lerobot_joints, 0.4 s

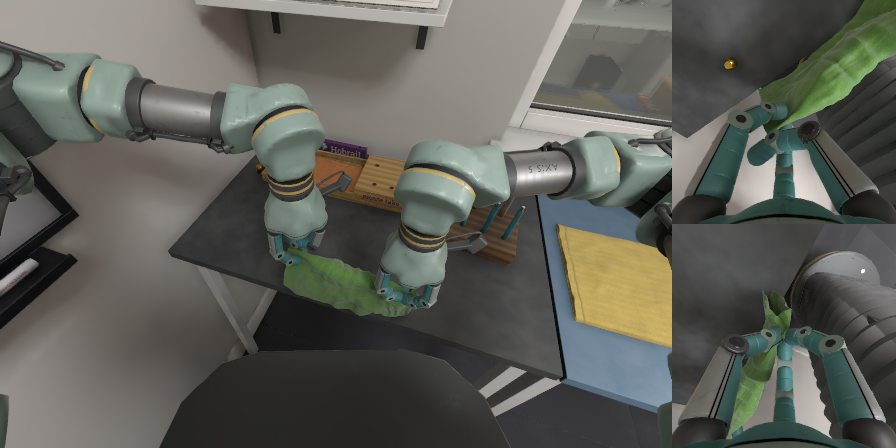R joints 90 33 -89 132 -126 111 83, 352 -115 122, -1 0 -100, -94 35 0, 0, tips 0 -10 147, 6 5 144, -5 4 144. L joints 105 22 -102 114 -108 94 -53, 414 54 152, 0 0 -100, -41 -91 0, 14, tips 0 -28 102, 6 -1 145, -9 -5 147. Torso joints 291. Base. Head -1 47. Camera 105 -1 565, 68 -1 -74, -1 -100 0
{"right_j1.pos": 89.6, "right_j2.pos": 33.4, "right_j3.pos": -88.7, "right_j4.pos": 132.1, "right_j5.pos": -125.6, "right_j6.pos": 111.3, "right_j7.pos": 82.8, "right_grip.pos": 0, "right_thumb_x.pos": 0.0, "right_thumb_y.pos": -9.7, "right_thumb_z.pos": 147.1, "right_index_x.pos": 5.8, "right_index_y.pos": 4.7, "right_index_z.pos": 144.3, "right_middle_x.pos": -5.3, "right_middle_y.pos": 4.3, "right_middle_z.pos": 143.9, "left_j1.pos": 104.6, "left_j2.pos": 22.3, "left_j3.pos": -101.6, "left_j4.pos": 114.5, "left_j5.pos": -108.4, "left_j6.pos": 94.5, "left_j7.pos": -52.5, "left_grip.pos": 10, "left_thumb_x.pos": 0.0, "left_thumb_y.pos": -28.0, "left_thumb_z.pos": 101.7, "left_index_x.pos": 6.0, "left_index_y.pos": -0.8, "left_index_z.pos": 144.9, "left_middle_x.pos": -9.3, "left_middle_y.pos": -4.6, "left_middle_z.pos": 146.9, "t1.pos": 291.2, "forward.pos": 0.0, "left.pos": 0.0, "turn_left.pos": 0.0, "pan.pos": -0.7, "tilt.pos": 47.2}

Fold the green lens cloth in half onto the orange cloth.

{"right_j1.pos": 90.8, "right_j2.pos": 36.5, "right_j3.pos": -91.2, "right_j4.pos": 121.2, "right_j5.pos": -124.6, "right_j6.pos": 108.5, "right_j7.pos": 70.1, "right_grip.pos": 0, "right_thumb_x.pos": 0.0, "right_thumb_y.pos": 3.7, "right_thumb_z.pos": 139.5, "right_index_x.pos": 1.0, "right_index_y.pos": 0.0, "right_index_z.pos": 141.4, "right_middle_x.pos": -0.9, "right_middle_y.pos": 0.5, "right_middle_z.pos": 141.2, "left_j1.pos": 102.0, "left_j2.pos": 17.1, "left_j3.pos": -104.1, "left_j4.pos": 98.9, "left_j5.pos": -107.9, "left_j6.pos": 93.0, "left_j7.pos": -62.3, "left_grip.pos": 0, "left_thumb_x.pos": 0.0, "left_thumb_y.pos": -27.8, "left_thumb_z.pos": 101.8, "left_index_x.pos": 3.6, "left_index_y.pos": -2.5, "left_index_z.pos": 144.7, "left_middle_x.pos": -3.7, "left_middle_y.pos": -2.7, "left_middle_z.pos": 144.8, "t1.pos": 291.2, "forward.pos": 0.0, "left.pos": 0.0, "turn_left.pos": 0.0, "pan.pos": -0.7, "tilt.pos": 47.2}
